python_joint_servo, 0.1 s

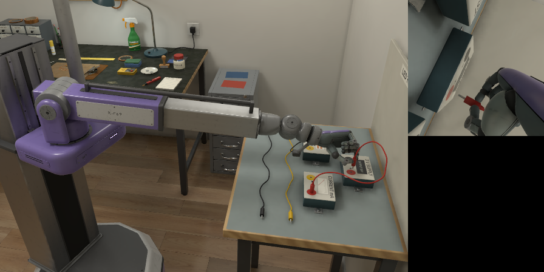R joints -23 84 284 -54 -14 -20, 970 310 85, 84 -43 -33, 47 88 5, 0, tips 19 37 104, 19 59 104, 7 33 70, -8 29 64, -17 31 57. Torso joints 586. Base. Camera 1061 -757 800, -44 73 -53, 87 50 -3
arm.servo_j([-0.395, 1.473, 0.284, -0.938, -0.238, -0.356])
arm.gripper.move(0.000)
arm.move_thumb(0.019, 0.037, 0.104)
arm.move_index(0.019, 0.059, 0.104)
arm.move_middle(0.007, 0.033, 0.070)
arm.move_ring(-0.008, 0.029, 0.064)
arm.move_little(-0.017, 0.031, 0.057)
torso.move(0.586)
base.move(0.000, 0.000, 0.000)

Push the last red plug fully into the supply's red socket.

arm.servo_j([-0.396, 1.463, 0.285, -0.986, -0.232, -0.312])
arm.move_thumb(0.019, 0.040, 0.101)
arm.move_index(0.019, 0.055, 0.102)
arm.move_middle(0.007, 0.033, 0.071)
arm.move_ring(-0.009, 0.029, 0.063)
arm.move_little(-0.016, 0.031, 0.058)
